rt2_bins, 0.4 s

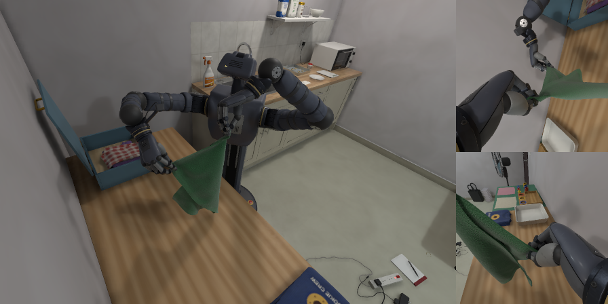R 615 -87 1164, -25 53 -81, 90 43 0, 0, tips 14 42 124, 22 51 126, 3 50 125, -13 47 121, -27 49 110. L 549 82 1318, 45 8 -89, -31 95 -6, 0, tips 16 -44 123, 22 -53 127, 3 -45 125, -13 -47 122, -28 -49 109. Base. Camera 1109 212 1690, -77 -17 -62, -28 96 9

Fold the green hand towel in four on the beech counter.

0 128 120 158 122 125 121 254 128 128 128 128 128 128 128 128 128 128 128 128 128 128 128 131 144 115 123 145 131 255 128 128 128 128 128 128 128 128 128 128 128 128 128 128 128 128 128 128
